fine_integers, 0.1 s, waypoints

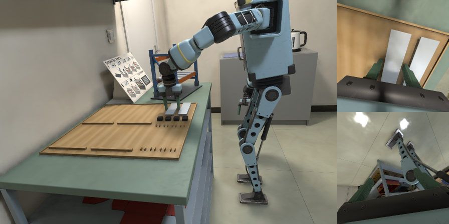R 28 -335 513, 17 52 -83, -77 60 22, 110. L 457 450 871, -1 0 -100, -100 1 1, 54. Base. Camera 196 1519 1271, 24 -90 -36, -97 -22 -10
2755,-33452,51265,-10961,24538,5973,11000,45688,45021,87125,22009,-22325,-45,5431,0,0,0

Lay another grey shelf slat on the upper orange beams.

2834,-33440,51207,-10921,24502,6133,11000,45680,45038,86854,22169,-22168,-21,5431,-2,-8,1
